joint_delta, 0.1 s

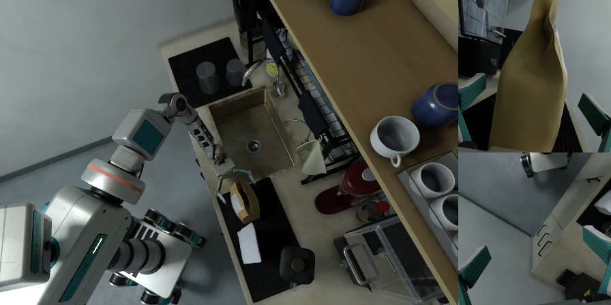R joints 149 23 -106 70 -106 154 165, 441 -190 1484, 0 1 -100, 0 100 1, 144. L joints -17 83 -45 96 29 83 162, 422 464 968, 81 -56 18, -57 -82 -1, 144. Torso joints 374. Camera 603 249 2186, -24 29 -93, 90 42 -10

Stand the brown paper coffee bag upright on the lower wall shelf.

R500500500500500500500501 L543472510510519414537483
